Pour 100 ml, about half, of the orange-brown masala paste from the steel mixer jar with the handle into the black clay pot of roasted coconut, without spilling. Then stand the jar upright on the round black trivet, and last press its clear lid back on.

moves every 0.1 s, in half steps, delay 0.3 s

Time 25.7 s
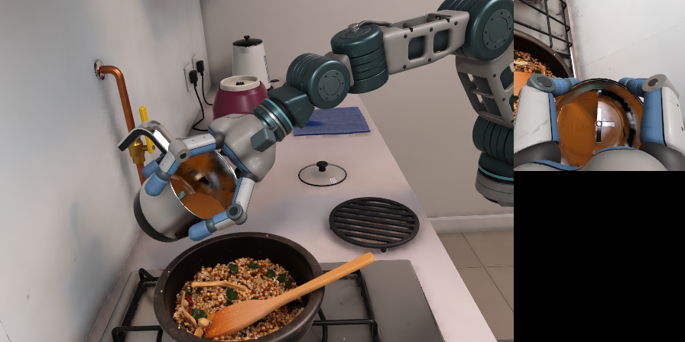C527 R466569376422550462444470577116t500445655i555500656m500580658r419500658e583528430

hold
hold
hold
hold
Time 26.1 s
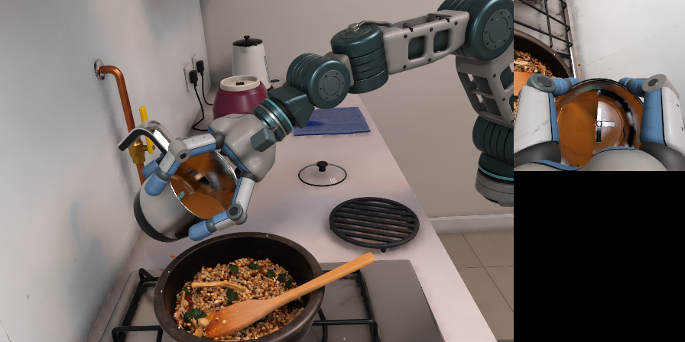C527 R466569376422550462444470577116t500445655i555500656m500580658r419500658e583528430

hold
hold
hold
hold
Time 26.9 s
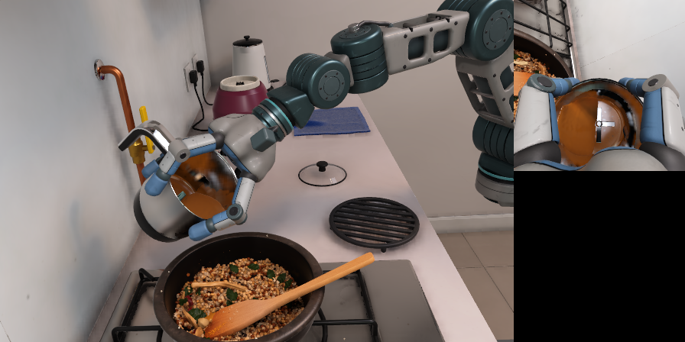C527 R466569376422550462444470577116t500445655i555500656m500580658r419500658e583528430

hold
hold
hold
hold
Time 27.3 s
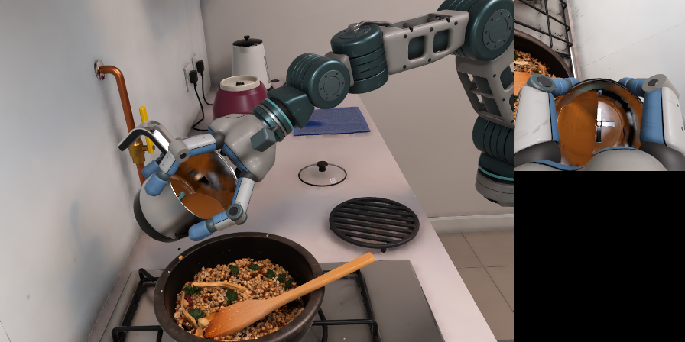C527 R466569376422550462444470577116t500445655i555500656m500580658r419500658e583528430

hold
hold
hold
hold
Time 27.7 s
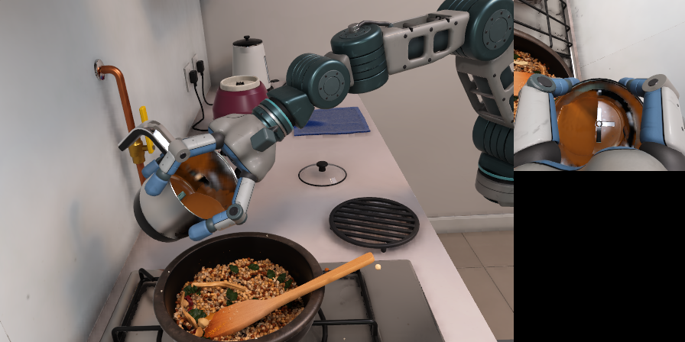C527 R466569376422550462444470577116t500445655i555500656m500580658r419500658e583528430

hold
hold
hold
hold
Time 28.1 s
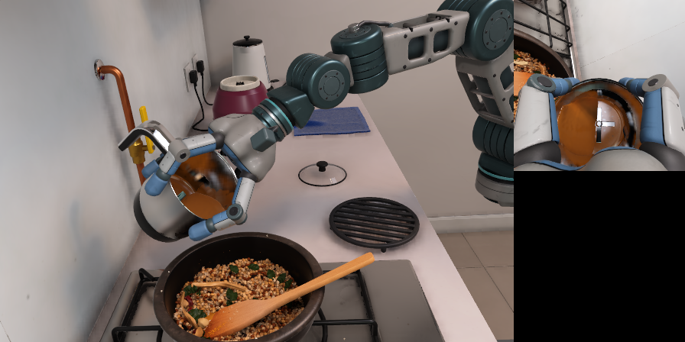C527 R466569376422550462444470577116t500445655i555500656m500580658r419500658e583528430

hold
hold
hold
hold
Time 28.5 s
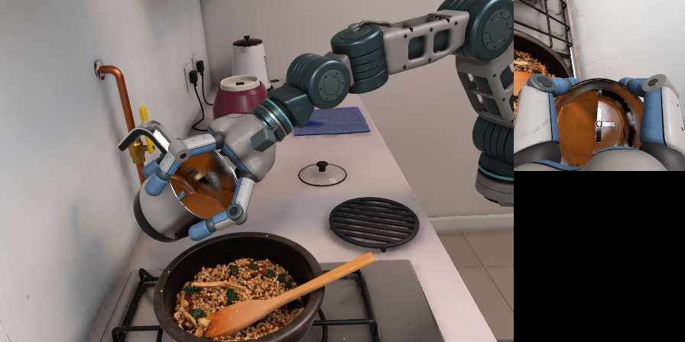C527 R466569376422550462444470577116t500445655i555500656m500580658r419500658e583528430

hold
hold
hold
hold
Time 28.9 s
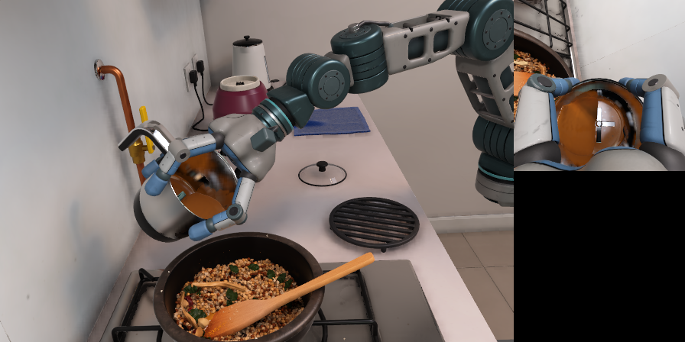C527 R466569376422550462444470577116t500445655i555500656m500580658r419500658e583528430

hold
hold
hold
hold
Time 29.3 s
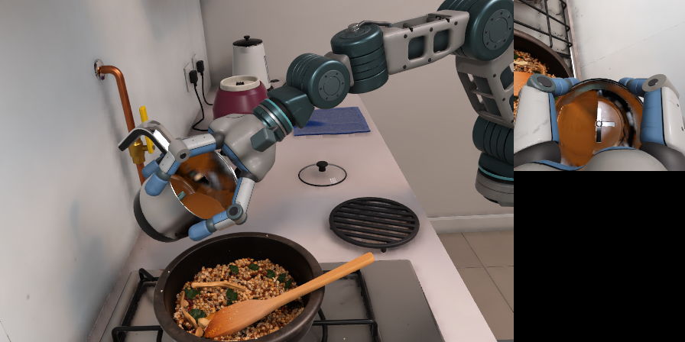C527 R466569376422550462444470577116t500445655i555500656m500580658r419500658e583528430

hold
hold
hold
hold
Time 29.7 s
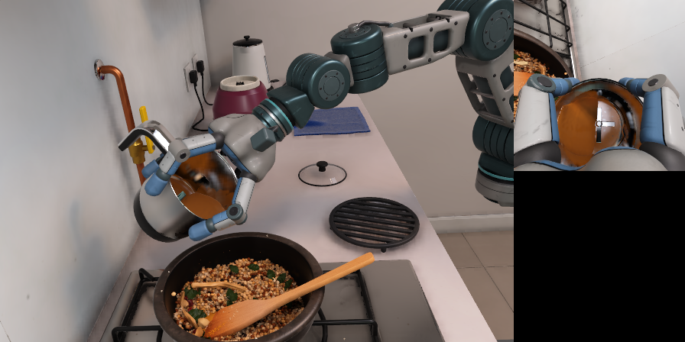C527 R466569376422550462444470577116t500445655i555500656m500580658r419500658e583528430

hold
hold
hold
hold
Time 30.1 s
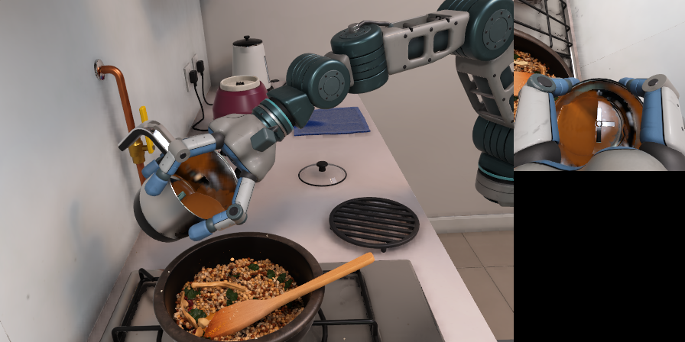C527 R466569376422550462444470577116t500445655i555500656m500580658r419500658e583528430

hold
hold
hold
hold
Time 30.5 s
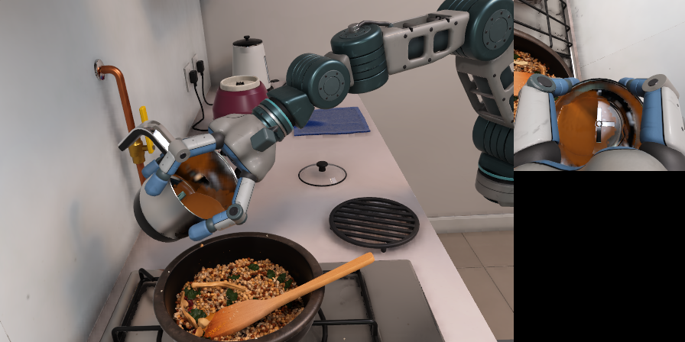C527 R466569376422550462444470577116t500445655i555500656m500580658r419500658e583528430

hold
hold
hold
hold
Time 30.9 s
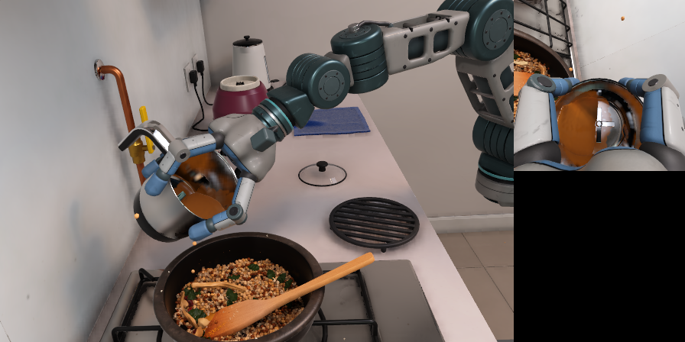C527 R466569376422550462444470577116t500445655i555500656m500580658r419500658e583528430

hold
hold
hold
R507494506497504495500
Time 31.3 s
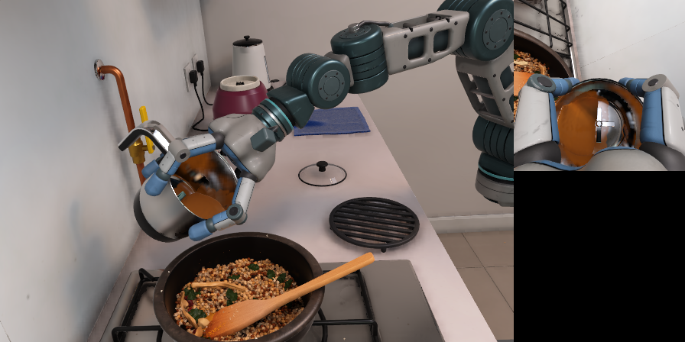C527 R466569376422550462444470577116t500445655i555500656m500580658r419500658e583528430

R514492511492508492500
R523490516488514491500
R526488519486518489500
R532486522483520486500
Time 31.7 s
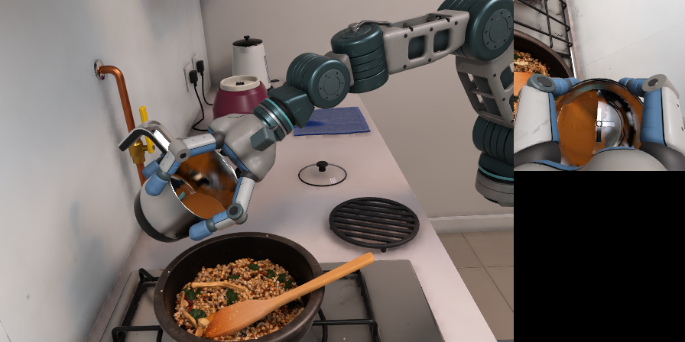C527 R467569377422551463445473579116t500445655i555500656m500580658r419500658e584527431

R537488525481522483500
R544490533481522483500
R553494539481522483500
R564500550481522483500
